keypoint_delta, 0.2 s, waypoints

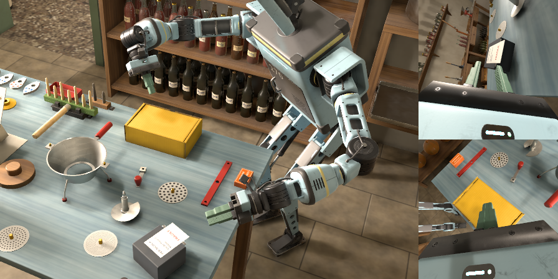R -164 1052 1551, 36 74 -57, -85 1 -53, 0. L 59 1127 1003, -94 26 -23, 21 95 22, 33. Base. Camera 1265, 3 64 77, 100 -5 0

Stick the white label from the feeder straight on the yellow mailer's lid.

R500500500 L483520501501500500501500499 B500500500
